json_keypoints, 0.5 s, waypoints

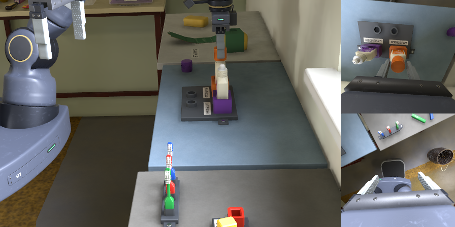R 376 -127 341, 0 0 -100, 0 -100 0, 110. L 501 474 140, 0 0 -100, -30 95 0, 45. Camera 906 -938 625, -34 84 -42, 93 35 -4
{"right": {"points": [376.4, -127.0, 460.9, 376.2, -62.2, 340.9, 376.1, -192.2, 341.0]}, "left": {"points": [500.3, 474.0, 260.0, 490.8, 505.5, 140.1, 510.6, 443.4, 140.0]}}

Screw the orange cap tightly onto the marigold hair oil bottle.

{"left": {"points": [500.3, 473.9, 260.0, 492.8, 499.1, 140.1, 508.6, 449.4, 140.0]}}
